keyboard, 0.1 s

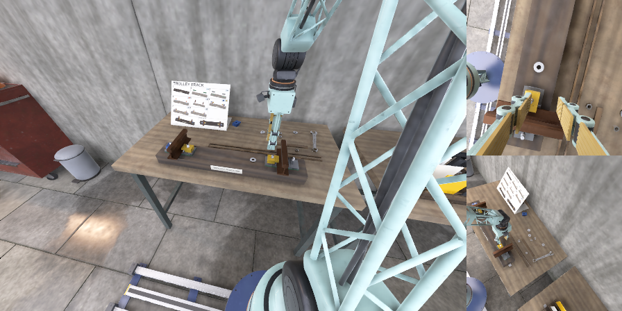R 175 427 585, 0 100 0, 11 0 99, 56. Base. Head -20 42. Camera 597, 0 66 75, 100 0 0

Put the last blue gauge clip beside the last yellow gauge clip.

> a9 r3 w26 q3
